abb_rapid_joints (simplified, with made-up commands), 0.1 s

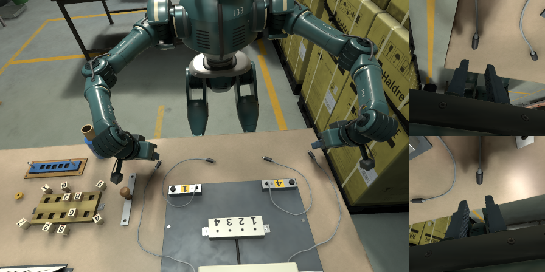R joints 83 37 -83 61 -74 108 39, 504 -254 884, -42 20 -88, -23 -97 -11, 27. L joints 80 39 -78 59 -78 111 31, 500 283 878, -44 -21 -87, 17 -97 15, 27. Torso joints 324. Base. Camera 956 -38 1493, -65 -5 -76, 2 100 -9
T_ROB_R: MoveAbsJ [83.2,36.7,-83.0,60.6,-74.4,107.8,39.0], v10, fine, tool0;
T_ROB_R: g_MoveTo 26.5;
T_ROB_L: MoveAbsJ [79.9,38.5,-77.7,58.6,-78.3,111.1,31.4], v10, fine, tool0;
T_ROB_L: g_MoveTo 26.6;
Set_torso [323.6];
Set_base [0.0,0.0,0.0];

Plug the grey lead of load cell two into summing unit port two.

T_ROB_R: MoveAbsJ [83.9,34.4,-87.1,56.6,-73.6,108.2,40.4], v200, fine, tool0;
T_ROB_L: MoveAbsJ [82.2,35.8,-83.6,55.0,-77.5,110.9,32.9], v300, fine, tool0;
Set_base [0.0,-0.2,0.0];
